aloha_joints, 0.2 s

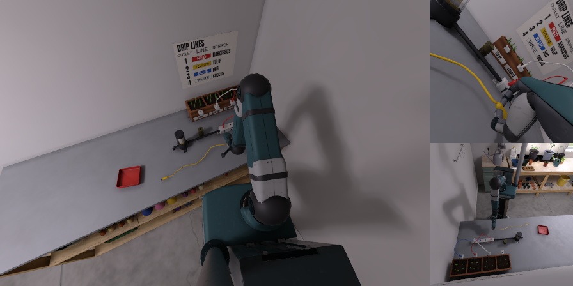R joints -2 55 130 -53 -16, 508 20 908, 19 -16 -97, 96 25 15, 2, tips 19 34 106, 19 57 108, 6 45 63. Torso joints 805. Base. Camera 8 166 1742, 52 -6 -85, -10 -99 0
[-0.031, 0.963, 2.277, -0.920, -0.274, 0.02, 0.019, 0.034, 0.106, 0.019, 0.057, 0.108, 0.006, 0.045, 0.063, 0.805, 0.000, 0.000, 0.000]

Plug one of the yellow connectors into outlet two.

[-0.026, 0.978, 2.220, -0.952, -0.067, 0.00, 0.019, 0.038, 0.103, 0.020, 0.050, 0.104, 0.006, 0.044, 0.063, 0.806, 0.000, 0.000, 0.000]
